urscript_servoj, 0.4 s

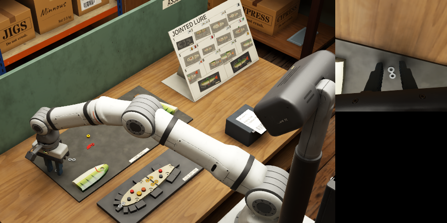R joints -20 63 54 0 62 -89, 733 250 22, -1 0 -100, 94 33 -1, 29. Torso joints 471. Base. Camera -351 843 1312, 52 -55 -66, -73 -69 0
servoj([-0.3562, 1.1073, 0.9512, -0.0004, 1.0892, -1.5538])
rq_move(189)
set_torso([0.471])
set_base([0.000, 0.000, 0.0000])

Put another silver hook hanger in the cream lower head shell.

servoj([-0.3561, 1.1110, 0.9496, -0.0004, 1.0871, -1.5539])
rq_move(233)
set_base([0.000, 0.000, 0.0003])
